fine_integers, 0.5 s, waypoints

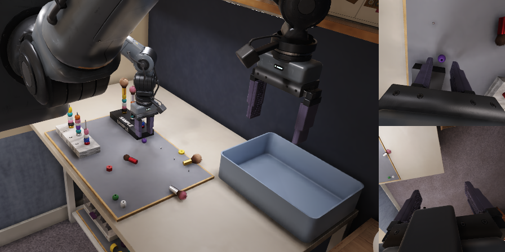R 344 -409 485, 0 0 -100, 0 -100 0, 94. L 522 285 60, 0 0 -100, -100 0 0, 38. Base. Camera -151 -746 792, 57 66 -49, 78 -62 7
34441,-40856,48518,-31414,-4,-9,9400,52236,28463,6027,-22171,22252,23,3831,0,0,0

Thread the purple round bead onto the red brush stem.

34441,-40855,48522,-31413,-4,-10,9400,52259,28361,2416,-22176,22243,21,3831,0,22,1
